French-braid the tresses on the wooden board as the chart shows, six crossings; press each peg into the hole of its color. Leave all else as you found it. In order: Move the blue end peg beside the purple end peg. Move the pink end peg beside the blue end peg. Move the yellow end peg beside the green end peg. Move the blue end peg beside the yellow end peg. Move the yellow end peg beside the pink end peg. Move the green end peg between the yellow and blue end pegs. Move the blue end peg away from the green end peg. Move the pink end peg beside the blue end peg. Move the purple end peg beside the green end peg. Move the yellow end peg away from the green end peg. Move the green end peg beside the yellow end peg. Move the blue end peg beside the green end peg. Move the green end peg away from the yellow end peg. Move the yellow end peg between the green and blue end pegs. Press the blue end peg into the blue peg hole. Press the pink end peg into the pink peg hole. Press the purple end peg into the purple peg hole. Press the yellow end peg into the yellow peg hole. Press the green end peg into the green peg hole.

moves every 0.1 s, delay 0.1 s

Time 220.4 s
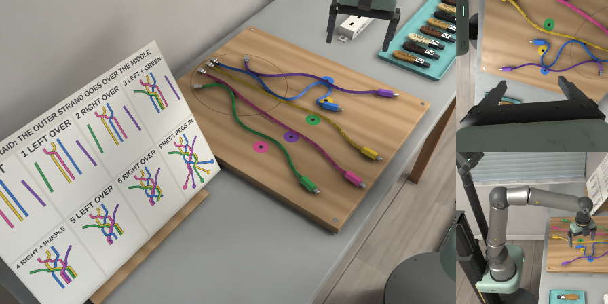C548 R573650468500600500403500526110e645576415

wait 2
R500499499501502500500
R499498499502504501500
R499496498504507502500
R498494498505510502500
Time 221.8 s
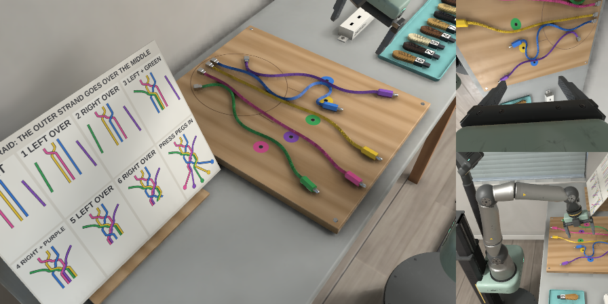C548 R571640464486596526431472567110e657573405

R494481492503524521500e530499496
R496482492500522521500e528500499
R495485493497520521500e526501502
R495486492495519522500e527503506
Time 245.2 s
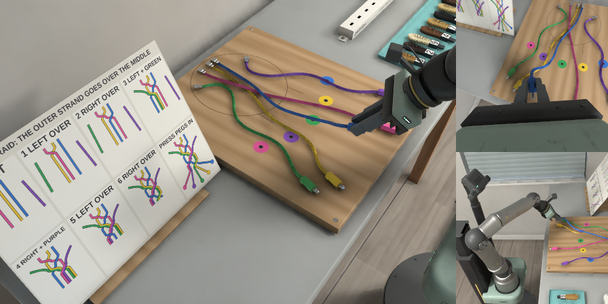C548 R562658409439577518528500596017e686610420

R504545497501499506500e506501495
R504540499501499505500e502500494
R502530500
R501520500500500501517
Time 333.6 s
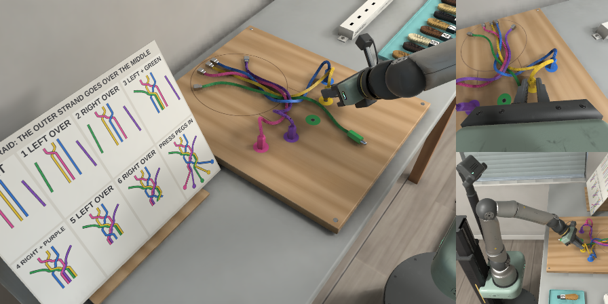C548 R560676459456567560581501559017e661589407

R500508499
R500509499499500500500
R500509499
hold
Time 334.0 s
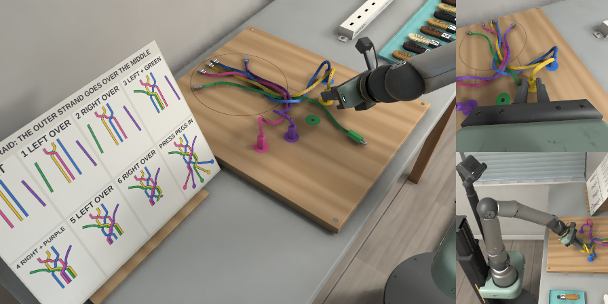C548 R560677459456566560581501559017e659589406

hold
R500503499
R500502500499500499513
hold
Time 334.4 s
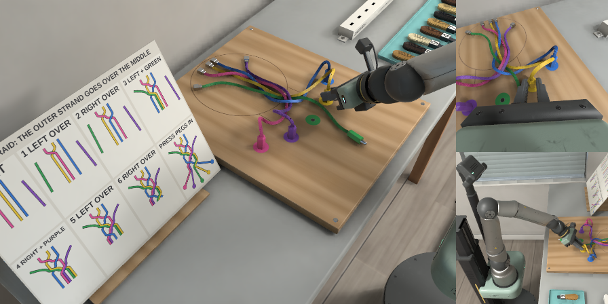C548 R560678459456566560581501559017e659589406

R499501500
R500499500499500500500
R501499498
R506494491
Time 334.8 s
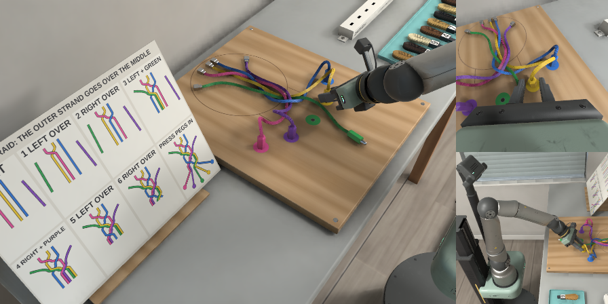C548 R560678458456567560581501559030e659589405

R510489483499500499504e524501517
R511489483493500494500e521502519
R508493484487499489500
R506495485482499484500
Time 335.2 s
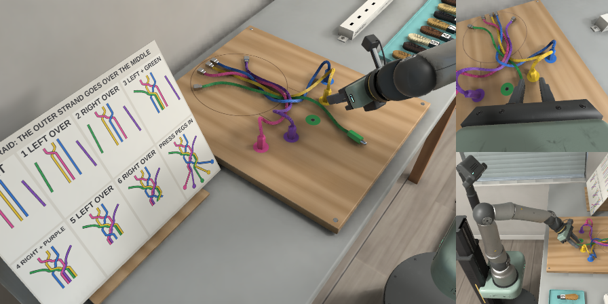C548 R564674452460574554581500559030e667589411

R505496485478498482500
R504497484477498481500
R505496484477498481500
R504496483477498481500
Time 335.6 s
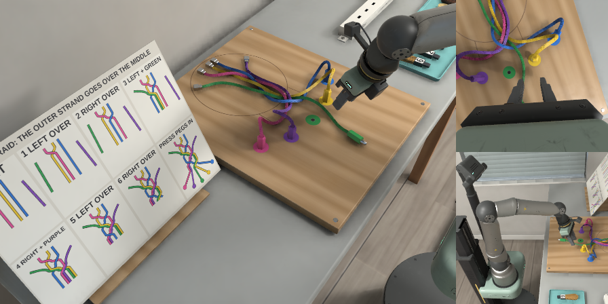C548 R566672445482595526579498561034e662589410

R504496483477498481500
R503498482477498482500
R504500482477498482500
R505500482477498481500
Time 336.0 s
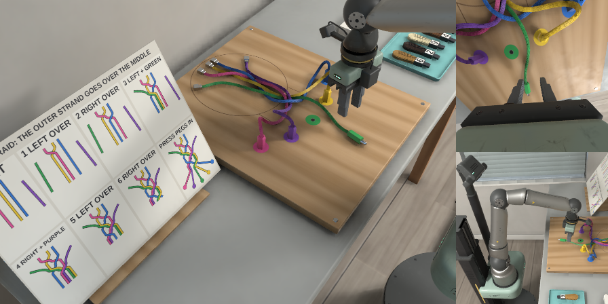C548 R568671437509599491576499564034e639592393

R505501482478498480500
R505502483479499481500
R504502486481499484500e462520505
R503501492489499491500
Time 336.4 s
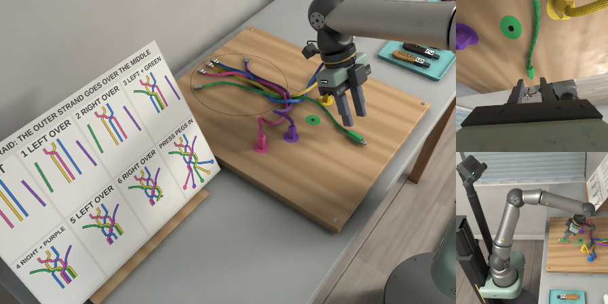C548 R570671430533587464574500567034e618601394

R501501497496500496500
R501500500
hold
R500502500
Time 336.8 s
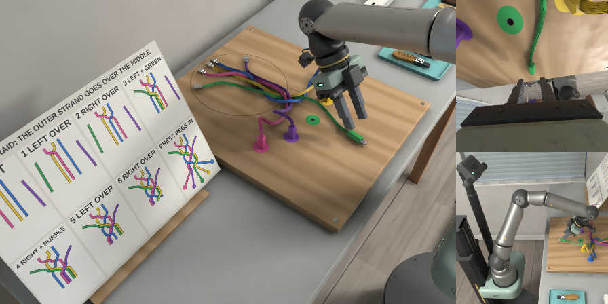C548 R570671428540580455574500567034e612604394

R501511501496500496500
R501520501493501493500
R500522501495501495500
R501518500
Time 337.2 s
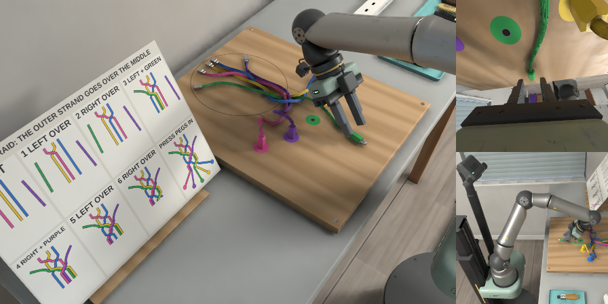C548 R570677428545574450575500567034e607607396

R500510500
R500503500
hold
R500500500500500500466
hold
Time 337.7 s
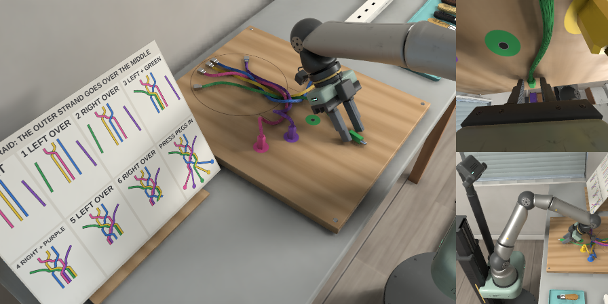C548 R571681428545574450575500567034e605609396

hold
hold
hold
hold
R498491502508500506500
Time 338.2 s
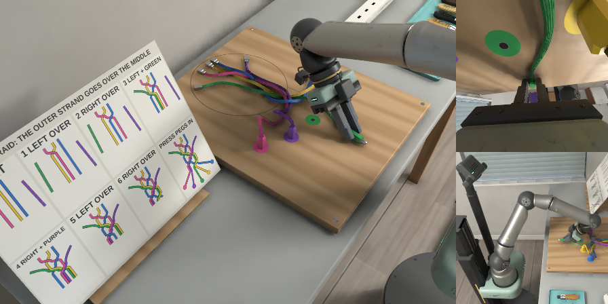C548 R571681428545574450575500567016e605609396

R495483504516500513500
R492478506519501517500e540476485
R487479508520501517500
R485481508521501518500
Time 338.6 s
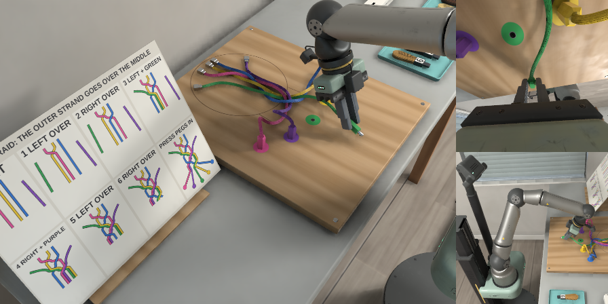C548 R568673430529590469575499566016e616602392

R484486509521501518500
R486492509521501518500
R489497508521501518500
R491498507521501517500
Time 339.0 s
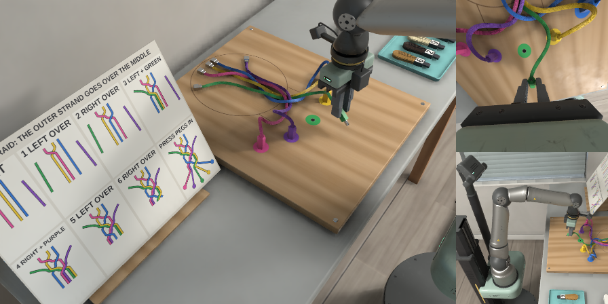C548 R561668434502600500577498564016e635594390

R491499507521501517500
R490500507521501517500
R489500508521501517500e531498546
R488498506521501518500e520500530
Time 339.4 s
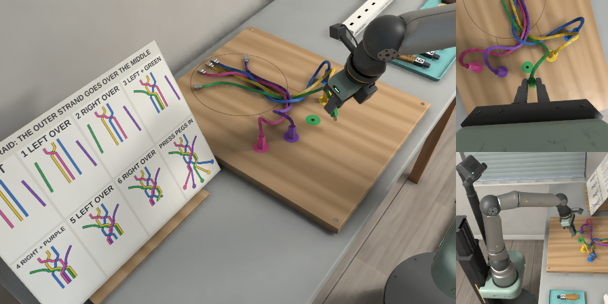C548 R557668437478592531578498562016e655589403

R489497506521501518500e512500512
R489500506518500516500
R489505507514500512500
R492510507508500507500
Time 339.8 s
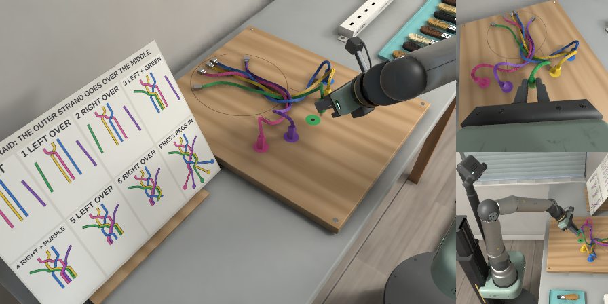C548 R552668440457571555579500561016e660589410

R494514506
R498510505
hold
hold
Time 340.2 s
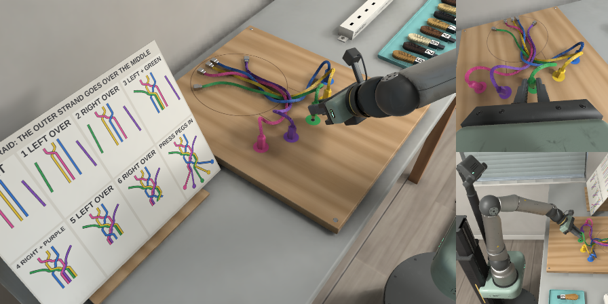C548 R550672442454567558579500561016e656589403

R500500500
hold
R499503500
R499507501
R500508501
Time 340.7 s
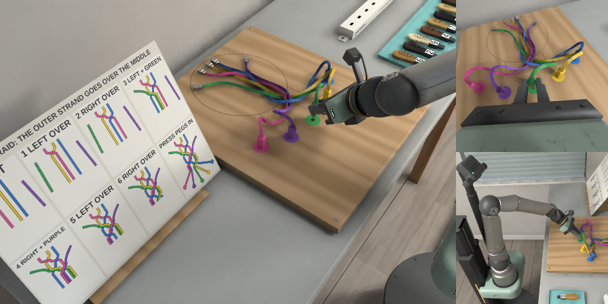C548 R550673442454567558579500561016e655589402

R501507500
hold
R500503500
hold
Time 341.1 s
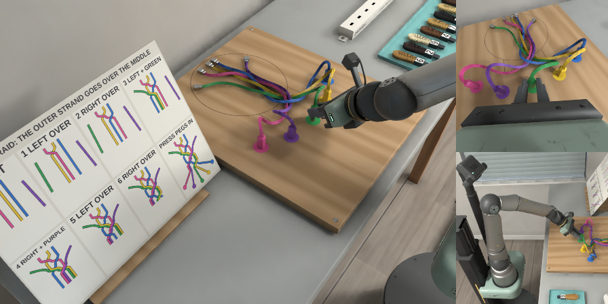C548 R550675443454567559579500561017e654589400

hold
R500504500
R500507500
R500508500
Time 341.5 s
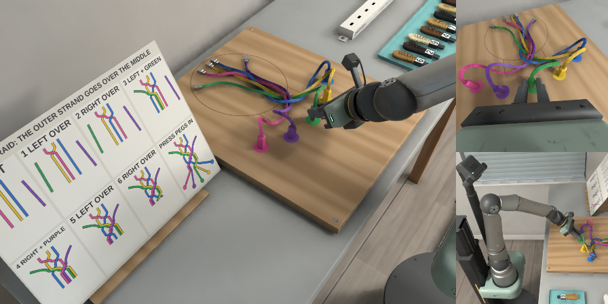C548 R550676443454567559579500561017e653589400

R500509500
hold
hold
R500503500
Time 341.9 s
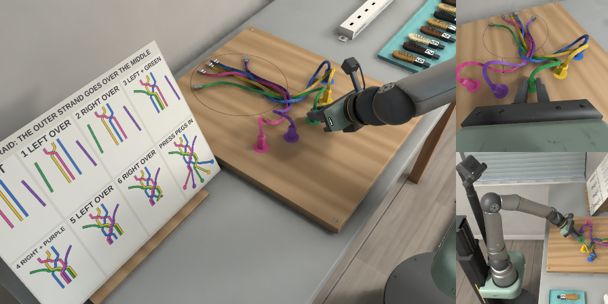C548 R550678443454566559579500561017e652589398

R500501500500500499513
hold
hold
R500501500499500500500
hold
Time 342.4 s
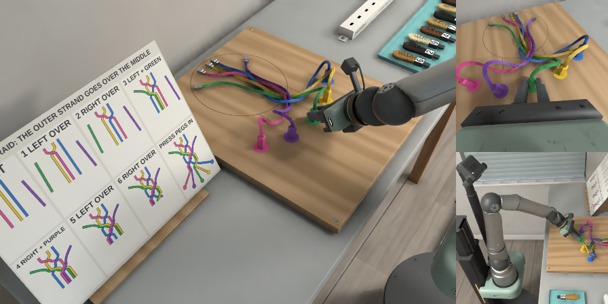C548 R550678442454566559579499561017e652589398

hold
hold
hold
R501498499
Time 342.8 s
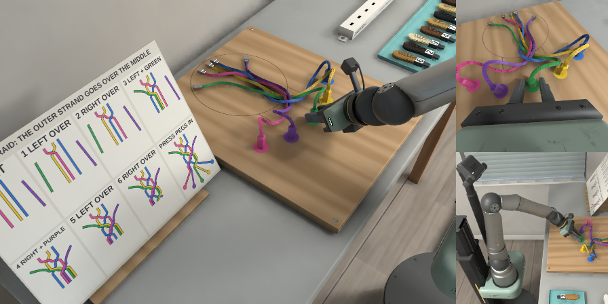C548 R550678442454567559579500561030e652589398

R506492492
R512485484500500500540
R517474479500500500540
R518465478500500500540
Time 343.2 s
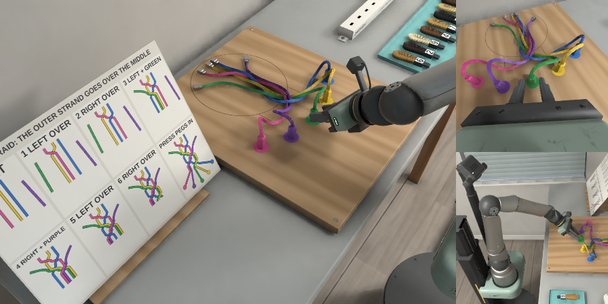C548 R553674439454567559579500561037e657589405

R517460479500500500540e525506539
R514460482500501499533e518506530
R510467486
R507478490500500500500
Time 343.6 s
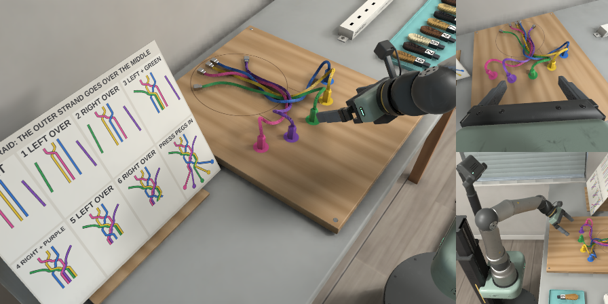C548 R560658430454567559579500561110e669591422

R503489495
R501496499
hold
hold
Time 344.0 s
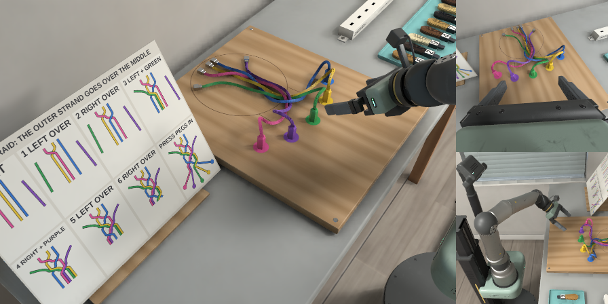C548 R562652427454567559579500561110e671592424

hold
hold
hold
hold
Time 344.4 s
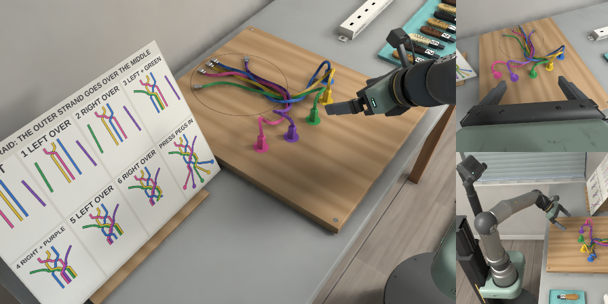C548 R562652427454567559579500561110e671592424

hold
hold
hold
hold
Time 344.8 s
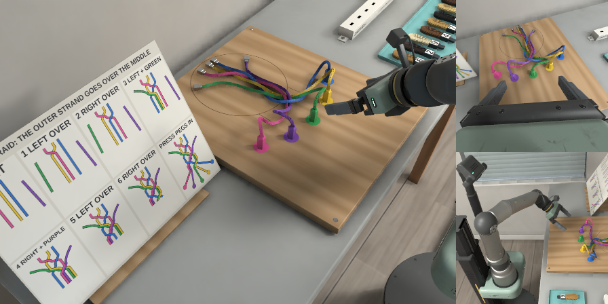C548 R562652427454567559579500561110e671592424

done
